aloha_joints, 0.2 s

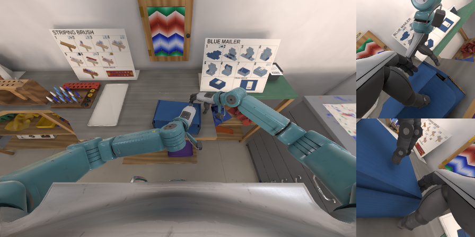R joints 42 35 -53 88 63 -41 -17, 529 -110 57, 14 17 -98, 61 76 22, 79, tips 15 -1 125, 22 93 126, 4 94 125. L joints 40 14 -77 114 -13 -79 64, 416 -54 106, 34 -12 -93, -88 31 -36, 64, tips 14 -10 125, 21 -89 126, 4 -89 125. Torso joints 380. Base. Head 0 57. Camera 115 0 582, 54 0 -84, 0 -100 0
[0.692, 0.249, -1.341, 1.991, -0.233, -1.387, 1.120, 0.67, 0.014, -0.010, 0.125, 0.021, -0.089, 0.126, 0.004, -0.089, 0.125, 0.737, 0.604, -0.921, 1.542, 1.095, -0.721, -0.304, 0.82, 0.015, -0.001, 0.125, 0.022, 0.093, 0.126, 0.004, 0.094, 0.125, 0.380, 0.000, 0.000, 0.000, 0.002, 0.999]

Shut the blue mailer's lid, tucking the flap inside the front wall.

[0.737, 0.202, -1.269, 1.975, -0.024, -1.487, 1.034, 0.92, 0.014, 0.003, 0.126, 0.021, -0.102, 0.126, 0.004, -0.103, 0.125, 0.735, 0.606, -0.925, 1.544, 1.107, -0.718, -0.323, 0.80, 0.015, -0.001, 0.125, 0.025, 0.089, 0.126, 0.004, 0.094, 0.125, 0.380, 0.000, 0.000, 0.000, 0.003, 0.998]
